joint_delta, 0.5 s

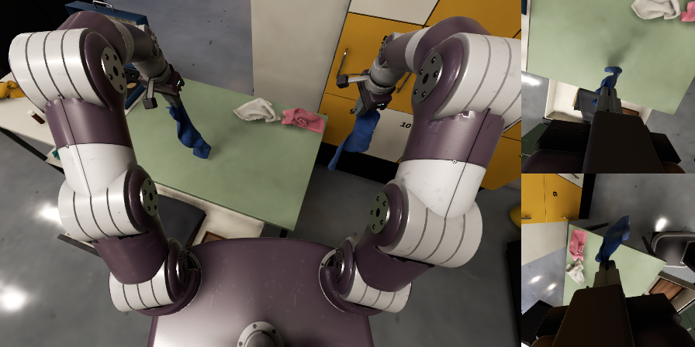R joints 13 15 19 89 1 42 68, 513 -293 521, 25 -5 -97, -96 -14 -24, 4. L joints 9 28 6 88 2 43 -26, 556 261 516, 27 2 -96, -25 -96 -8, 3. Torso joints 838. Base. Head 0 60. Camera 10 0 1024, 50 0 -87, 0 -100 0

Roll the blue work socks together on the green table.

R500499500501500499500496 L500500500500500500500499 B500500500
